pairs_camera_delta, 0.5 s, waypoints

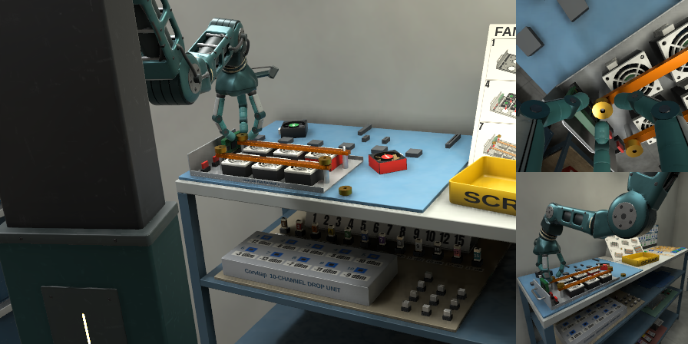R -35 -91 1667, 11 93 35, -10 36 -93, 36, tips 0 -27 153, 22 13 152, -22 13 152. Base. Camera 1444, -11 -93 -35

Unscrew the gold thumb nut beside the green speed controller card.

position x=-1 y=+1 z=-1 rotation rx=-0.3 ry=-1.7 rz=-0.7 grip=-10 thumb thumb_x=+0 thumb_y=+5 thumb_z=+0 index index_x=-4 index_y=-2 index_z=+0 middle middle_x=+4 middle_y=-2 middle_z=+0 | base forward=+0 left=+0 turn_left=+0.0
